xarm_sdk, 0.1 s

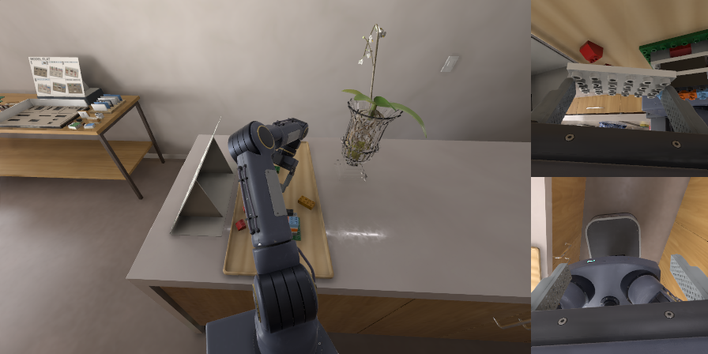R 369 -77 445, 0 0 -100, 0 -100 0, 110. L 145 605 117, -54 -44 -72, 64 -77 -1, 95. Base. Head 76 44. Camera -8 82 680, 17 70 -70, 97 -24 0
right.set_servo_cartesian([368.6, -77.3, 444.9, 179.9, 0.1, 0.0])
right.set_gripper_position(850)
left.set_servo_cartesian([145.3, 605.4, 117.0, -179.4, 43.8, 39.9])
left.set_gripper_position(731)
base.move(0.0, 0.0, 0.0)
head.move(76.0, 44.1)

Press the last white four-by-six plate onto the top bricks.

right.set_servo_cartesian([368.5, -77.4, 445.0, 180.0, 0.1, 0.0])
left.set_servo_cartesian([151.1, 543.5, 121.1, -180.3, 44.0, 55.3])
left.set_gripper_position(656)
base.move(-0.1, 0.0, 0.0)
